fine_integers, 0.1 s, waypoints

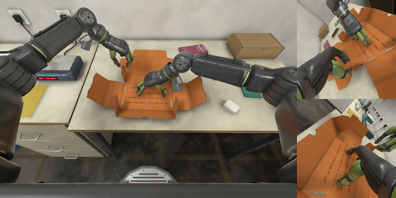R 473 -15 15, 3 2 -100, 10 99 3, 96, tips 14 -12 122, 24 106 124, 6 106 125, -10 40 66, -22 39 60. L 588 123 95, 8 0 -100, 1 100 0, 25, tips 15 -27 125, 23 -67 126, 6 -67 125, -10 -40 66, -21 -39 60. Base. Head 0 55. Camera 93 1 517, 57 0 -82, 0 -100 0
47303,-1459,1481,1579,31096,383,9600,1450,-1160,12221,2370,10599,12412,637,10623,12487,-983,4039,6625,-2163,3903,5997,58823,12296,9508,150,30637,-6,2462,1530,-2719,12476,2338,-6673,12574,649,-6689,12526,-973,-4010,6618,-2149,-3907,5966,0,0,0,9,9604

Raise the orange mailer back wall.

46590,-1982,-602,1398,31377,-386,8771,1452,-735,12334,2374,10614,12462,963,9423,12865,-987,3998,6627,-2146,3903,6007,58872,12251,9474,152,30644,5,2475,1544,-2699,12479,2341,-6670,12576,646,-6695,12564,-976,-4021,6580,-2118,-3915,5962,-74,30,2,-9,9578
